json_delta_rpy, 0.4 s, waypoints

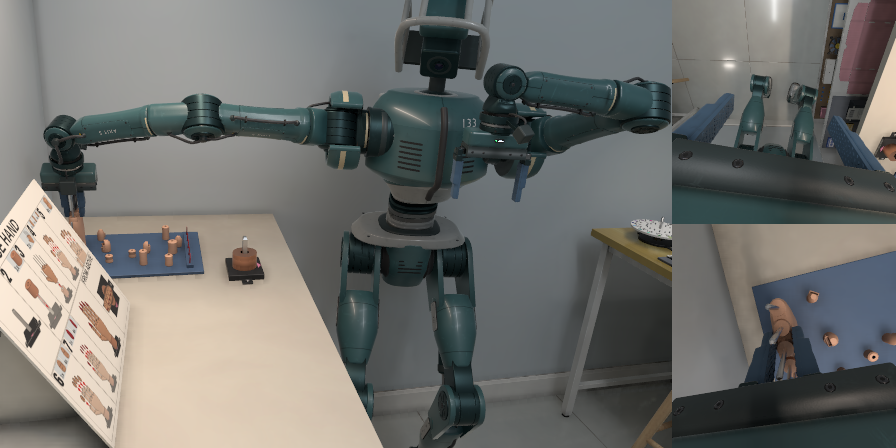R 73 -829 103, -31 -7 -95, -22 98 0, 20. L 350 45 280, 0 0 -100, 0 -100 0, 110. Base. Camera 1390 -327 586, -94 8 -34, 6 100 7

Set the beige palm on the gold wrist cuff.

{"right": {"position": {"x": -0.1, "y": 0.6, "z": 17.5}, "rotation": {"roll": 0.1, "pitch": -0.1, "yaw": -0.4}, "grip": 0.00}, "left": {"position": {"x": -0.3, "y": -0.6, "z": 0.4}}, "base": {"forward": -0.1, "left": -0.1, "turn_left": 0.0}}
